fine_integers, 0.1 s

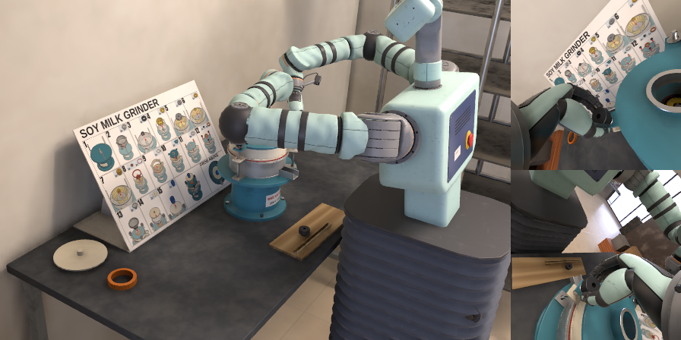R 428 -57 266, 0 0 -100, -53 85 0, 26, tips 14 20 105, 20 59 106, 5 59 105. L 521 104 266, 0 0 -100, -93 -38 0, 27, tips 12 -18 105, 20 -58 105, 6 -58 105. Base. Camera -315 1410 978, 45 -76 -46, -85 -53 5
42819,-5668,26645,-8714,30137,47,2636,1350,2013,10517,2046,5889,10562,497,5928,10535,52143,10355,26630,26052,-17496,47,2725,1191,-1818,10490,2014,-5789,10522,558,-5816,10510,0,0,0

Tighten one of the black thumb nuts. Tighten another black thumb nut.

42841,-5574,26688,-4720,31106,10,1019,1350,3113,10218,1946,5389,10462,497,5428,10435,52063,10275,26662,23654,-20662,-108,2284,1326,-1878,10463,2014,-5289,10522,558,-5316,10510,11,14,0
